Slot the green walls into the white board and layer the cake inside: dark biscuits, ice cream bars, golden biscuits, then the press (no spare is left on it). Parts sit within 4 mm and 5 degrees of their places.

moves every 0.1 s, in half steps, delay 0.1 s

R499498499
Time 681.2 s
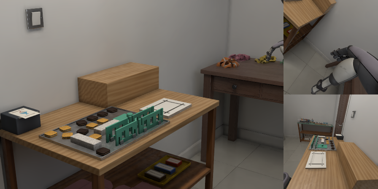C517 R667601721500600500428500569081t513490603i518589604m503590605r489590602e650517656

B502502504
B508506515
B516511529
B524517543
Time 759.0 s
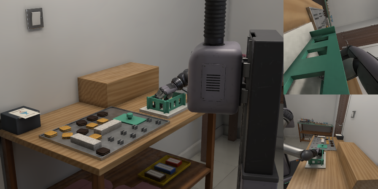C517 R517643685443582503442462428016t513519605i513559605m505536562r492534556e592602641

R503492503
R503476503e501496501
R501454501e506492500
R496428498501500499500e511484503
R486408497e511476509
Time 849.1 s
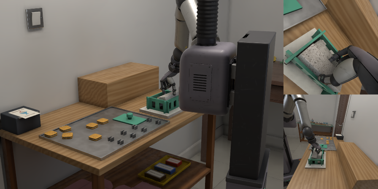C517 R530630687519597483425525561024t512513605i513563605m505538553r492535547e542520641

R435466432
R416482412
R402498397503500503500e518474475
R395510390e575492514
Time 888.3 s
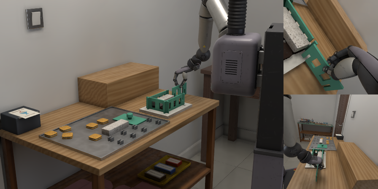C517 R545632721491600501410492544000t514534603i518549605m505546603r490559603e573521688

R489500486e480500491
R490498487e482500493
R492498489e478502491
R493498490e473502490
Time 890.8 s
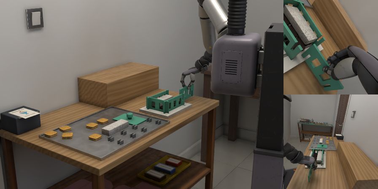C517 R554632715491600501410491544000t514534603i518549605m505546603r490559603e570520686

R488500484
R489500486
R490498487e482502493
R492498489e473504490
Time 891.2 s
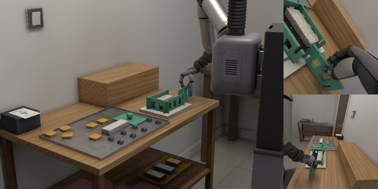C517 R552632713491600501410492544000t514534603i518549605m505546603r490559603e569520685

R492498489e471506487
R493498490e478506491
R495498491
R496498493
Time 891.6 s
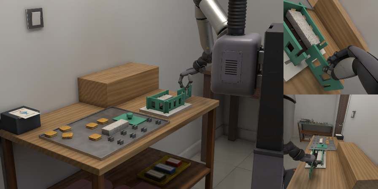C517 R551632711491600501410492544000t514534603i518549605m505546603r490559603e565520683

hold
hold
hold
R504498504
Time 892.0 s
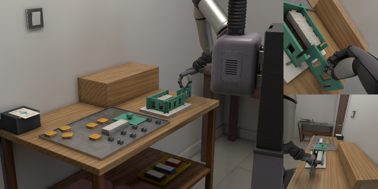C517 R551632711491600501410492544000t514534603i518549605m505546603r490559603e564520683

R511498512
R519494523
R526492530
R522492526
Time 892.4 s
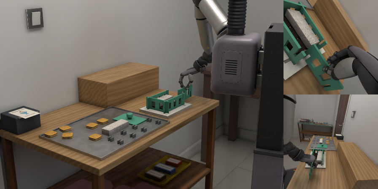C517 R553631713491600501410492544000t514534603i518549605m505546603r490559603e565521684

hold
hold
hold
hold
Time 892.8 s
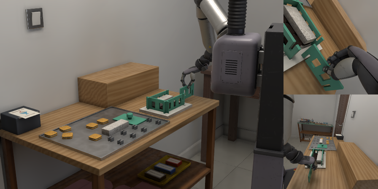C517 R555631716491600501410492544000t514534603i518549605m505546603r490559603e567521685

R499476499
R499452499500498500500
R496424496500490500500
R492410491500480500500
R489418488501468499500
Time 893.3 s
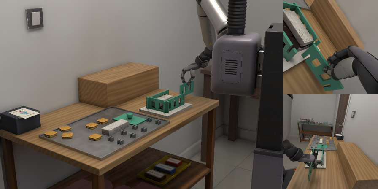C517 R554625716491600501410491542000t514534603i518549605m505546603r490559603e567517681

R486438486501458499500
R483460485501452499500
R482476484501450499500
R481486483503448500500
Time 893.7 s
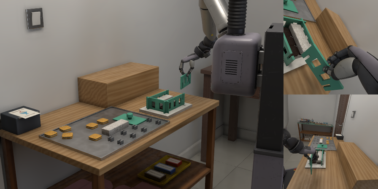C517 R552615714491600500403492524000t514534603i518549605m505546603r490559603e568511673

R481492483503448500500
R481496483503448500500e487512510
R481498483503448500500
R479498484503448500500
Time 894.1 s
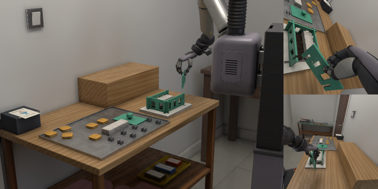C517 R550613712492600499400492496000t514534603i518549605m505546603r490559603e568511674

R479498484503448500500
R481498483503446500500
R481498483503446500500
R481498483501446501500e481516507
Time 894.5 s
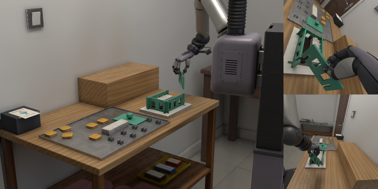C517 R546613709492600498406492468000t514534603i518549605m505546603r490559603e566513675

R481498483501448501500
R481498483501448501500
R481498483501448501500
R481498483501448501500
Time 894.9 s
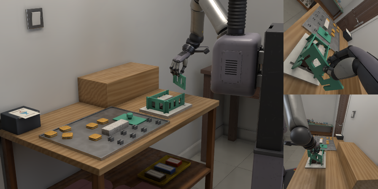C517 R543613707492600497419492442000t514535603i518549605m505546603r490559603e563515676

R482500484501450501500e479514501
R482502484501452501500
R483506485501454501500
R485512487501460501500
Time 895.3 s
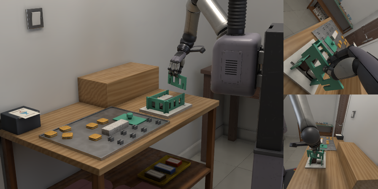C517 R540613704493600495440492420000t514535603i518549605m505546603r490559603e559518677

R487516490501466501500
R492514491501478501500e498510510
hold
hold
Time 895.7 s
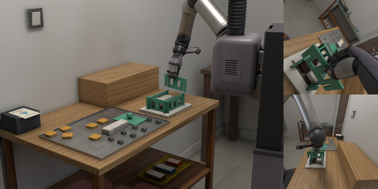C517 R538615703493600495454492411000t514535603i518549605m505546603r490559603e558520678

hold
hold
R500504497
R500510497501500501500e510502513
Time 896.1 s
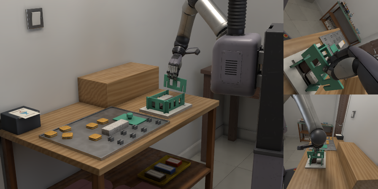C517 R538616703493600495456492410000t514535603i518549605m505546603r490559603e558520678

R500510497e512502513
hold
hold
hold
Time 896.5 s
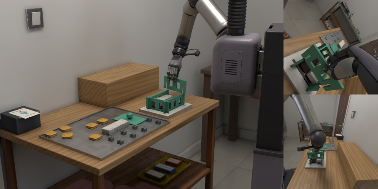C517 R538617703492600495456492410000t514535603i518549605m505546603r490559603e560520679

hold
R501500499
R501502499e507500507
R500504497e514500512
R499506499e517500515
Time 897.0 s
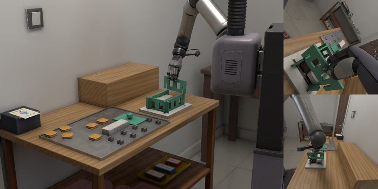C517 R538618703492600495456492410000t514535603i518549605m505546603r490559603e560520680

R500506497e519502515
R500508497e518504516
R502510496e518504516
R499508496e518504516
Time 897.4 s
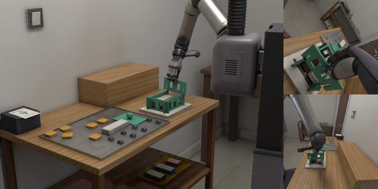C517 R538619703492600495456492410000t514535603i518549605m505546603r490559603e563520682

R500508497e515504513
R499510499
R501512499
R500514497
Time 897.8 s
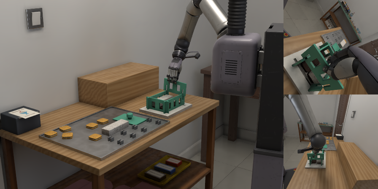C517 R538621702492600495456492410000t514535603i518549605m505546603r490559603e565521684

R500514497
R499514499e507510513
R499514499e512510516
R501514499e517510517
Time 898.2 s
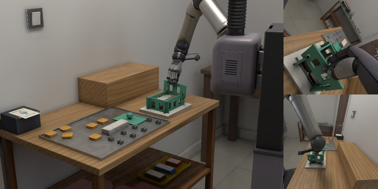C517 R538623702492600495456492410000t514535603i518549605m505546603r490559603e565522685

R501512499e514508514
R500510497
hold
hold
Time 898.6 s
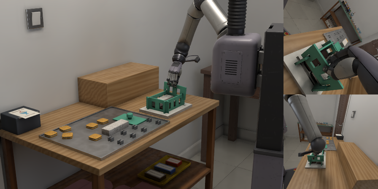C517 R538625702492600495456492410000t514535603i518549605m505546603r490559603e567524688

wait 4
R501500499
hold
R500502500
R500504500
R500506497
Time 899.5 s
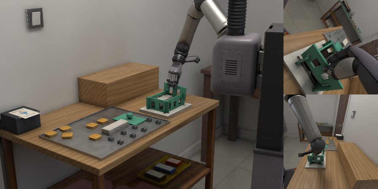C517 R538626703492600495456492410000t514535603i518549605m505546603r490559603e567524688

R502508496
R502508496
R502508496
R500508497
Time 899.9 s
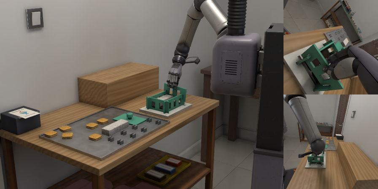C517 R538627702492600495456492410000t514535603i518549605m505546603r490559603e567525689

R500510497
R499512499
R499512499
R499514499e510510513
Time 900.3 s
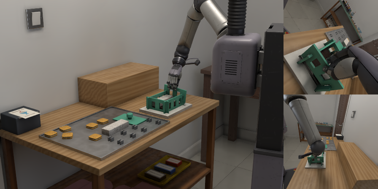C517 R538629702492600495456492410000t514535603i518549605m505546603r490559603e567526690

R500514497e515512516
R500512497e518510516
R500508497
R500508500499500499500
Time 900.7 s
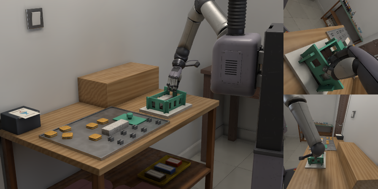C517 R538632702492600495456492410000t514535603i518549605m505546603r490559603e569528692

R499510501494500497500
R497510503492500494500
R494512503490500493500
R494510503493500493500
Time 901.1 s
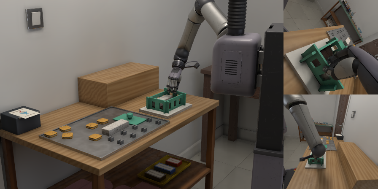C517 R538633703494600493456491411000t514535603i518549605m505546603r490559603e569530693

R496510501
hold
hold
R501500499
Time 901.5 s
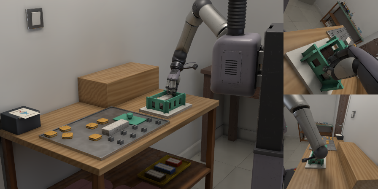C517 R537635703497599490456490411000t514535603i518549605m505546603r490559603e567533694

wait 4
R501500499
hold
hold
Rt501511495i500495498m500495497
Rt500499500i500499500m500499500
Rt500498500i500501500m500501500r500502500
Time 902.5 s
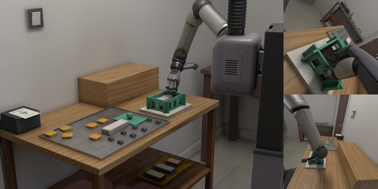C517 R538635703497599490456490411000t514535603i518549605m505546603r490559603e567533694

Rt499498500i500503500m500503500r500503500
Rt499497500i500504500m500504500r500505500
R500500497t499493500i500507500m500507501r500505500
Rt499492501m499507501r500500499e517502509
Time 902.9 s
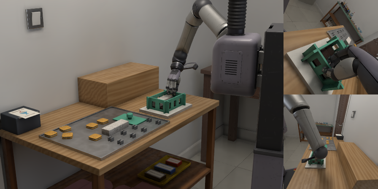C517 R538635703497599490456490411006t514532603i518552605m505549603r490562603e567533694

Rt499493501i500503500m499505501r500496499e538506519
Rm499503501r500493499e555508525
R500492500e559506524
R499472499500502500500
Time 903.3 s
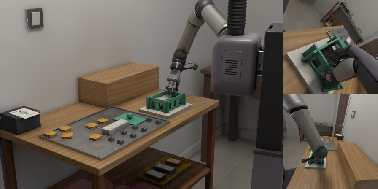C517 R538635703497599490456490411020t513524604i518557605m504555604r490560602e571533696

R494454494500506500500t500499500
R489448486501518499500
R481452477501530499500
R475466471501542499500
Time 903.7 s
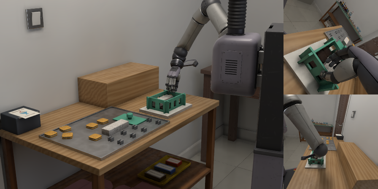C517 R537630703497599490453490412021t513523604i518556605m504556605r490557602e577530697

R471478470501548499500
R470488468503550500500
R468494467504550499500
R470496465503552497500
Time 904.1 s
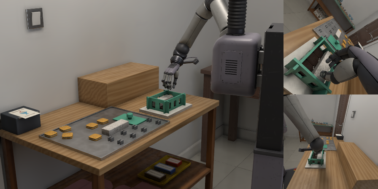C517 R533626698495600492434491426021t513522604i518556605m504556605r490557602e581525694

R468498464503552497500
R468498464501552499500e524492496
R467500465501552499500
R467500465501552499500
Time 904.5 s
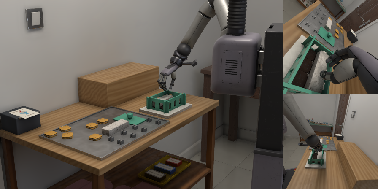C517 R528626693495600495416493447021t513522604i518556605m504556605r490557602e585522692

R468500467503552497500
R468500467502552496500
R470500465502552496500
R468500464500552497500
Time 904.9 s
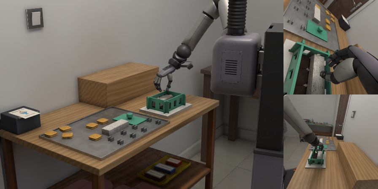C517 R523626688495600498404494473021t513522604i518556605m504556605r490557602e591525695

R468500464500554497500
R468500467500554497500
R467498471503554497500
R467498471503554497500
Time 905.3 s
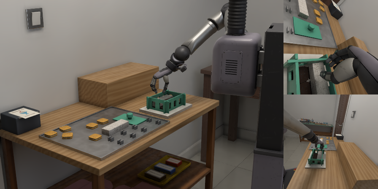C517 R518627682497600498400497500021t513522604i518556605m504556605r490557602e601541704

R465498470501554499500
R464498468501554499500
R465500467499554499500
R465500464499552499500
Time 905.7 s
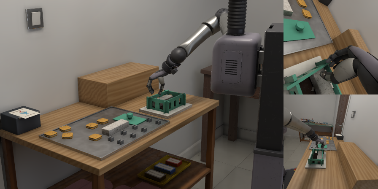C517 R513627678498600501404498529021t513522604i518556605m504556605r490557602e592545706

R467500465499550499500
R471500470499544499500
R476500475500534500500
R486500483500522500500
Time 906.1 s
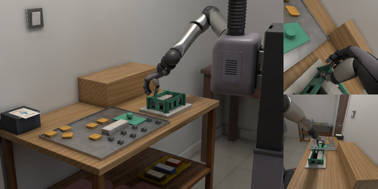C517 R508627673500600500416500554021t513522604i518556605m504556605r490557602e576542702

hold
R499498496
hold
hold
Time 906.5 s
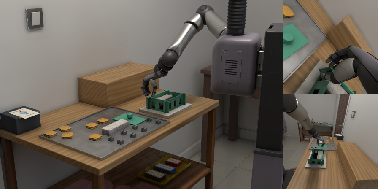C517 R506627672500600500421500562021t513522604i518556605m504556605r490557602e571541700

B500502500
B502509500
B505521501
B508534501
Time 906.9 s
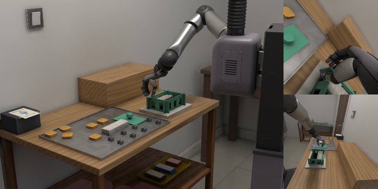C517 R505627670500600500421500562021t513522604i518556605m504556605r490557602e570541699

B511545502
B513554502
B514559502
B514561502
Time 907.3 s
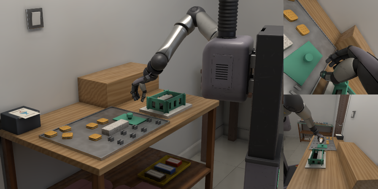C517 R492627652500600500421500561021t513522604i518556605m504556605r490557602e558541684

B514560503
B513557503
B512550502
B510541501
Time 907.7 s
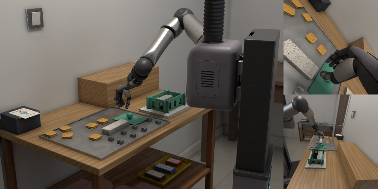C517 R476627630500600500421500561021t513522604i518556605m504556605r490557602e542541663

B507529501
B504516501
hold
hold
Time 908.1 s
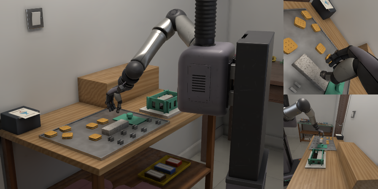C517 R469627621500600500420500561021t513522604i518556605m504556605r490557602e534541651

hold
hold
hold
hold
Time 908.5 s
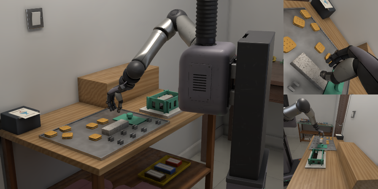C517 R469627622500600500420500561021t513522604i518556605m504556605r490557602e534541652

hold
hold
Rt500499501i500501501
Rt500493501i499509502m500494496r500497498
Rt500482502i497520502m500483482r500485489
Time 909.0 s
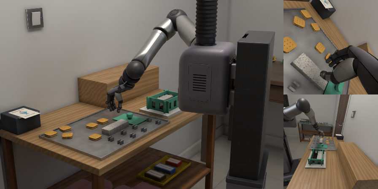C517 R469627622500600500420500561022t513522604i518557605m504556605r490557602e534541652

Rt500473500i496527499m501481468r501476471
Rt500474498i497524497m500488467r502479463
Rt500483497m500496476r501491466
Ri497506498
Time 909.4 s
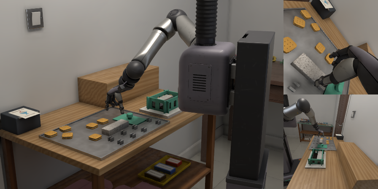C517 R469627622500600500420500561050t513498605i515583606m504537575r491534576e534541652

Rm501500494
Rr500501497
R500504497t500507501i500493501
R500514500t500511501i500489501
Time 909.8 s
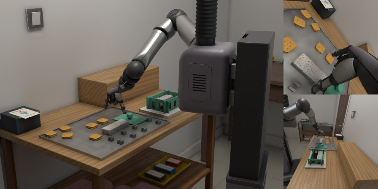C517 R469627622500600500420500561060t512490603i513589604m505537563r491533556e534541652

R500524500t500513501i500489501
R500530500t500512500i500489500
R500532500500498500500t500506501i500492501r500500499
R501534501t500502500i500498500r501500500
